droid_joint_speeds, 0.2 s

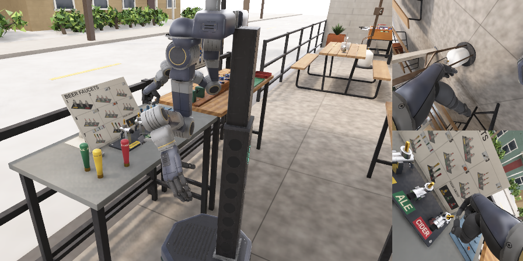R joints 73 28 -106 120 1 -87 29, 395 -163 146, -4 -21 -98, 99 14 -7, 3, tips 18 34 106, 18 58 108, 6 44 64, -10 42 58, -22 41 52. L joints -2 2 93 114 -32 -100 -28, -28 462 138, -58 -43 -69, 5 -87 49, 96, tips 15 12 123, 21 -106 124, 4 -106 125, -13 -107 122, -28 -104 102. Torso joints 735. Base. Camera -269 1202 682, 26 -87 -42, -96 -30 3

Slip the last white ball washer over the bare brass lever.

[-0.03, -0.02, -0.01, 0.01, -0.04, -0.02, 0.02, 1.00, 0.000, 0.000, 0.000, 0.000, 0.000, 0.000, 0.000, 0.000, 0.000, 0.000, 0.000, 0.000, 0.000, 0.000, 0.000, 0.00, 0.00, -0.01, 0.00, 0.00, 0.00, 0.00, 0.00, 0.000, 0.000, 0.000, 0.000, 0.000, 0.000, 0.000, 0.000, 0.000, 0.000, 0.000, 0.000, 0.000, 0.000, 0.000, 0.000, 0.000, 0.000, 0.00]
